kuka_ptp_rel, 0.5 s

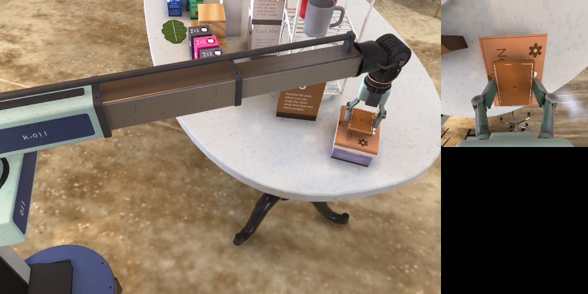R joints -4 91 268 276 0 -91 -53, 1052 72 105, 0 0 -100, 84 -54 0, 69. Torso joints 592. Base. Camera 474 -583 834, 15 65 -74, 98 -22 1

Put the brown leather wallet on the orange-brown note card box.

PTP_REL {A1 0.00, A2 -0.25, A3 0.6, A4 0.6, A5 0.00, A6 0.22, A7 0.00}
GRIP(60.0)
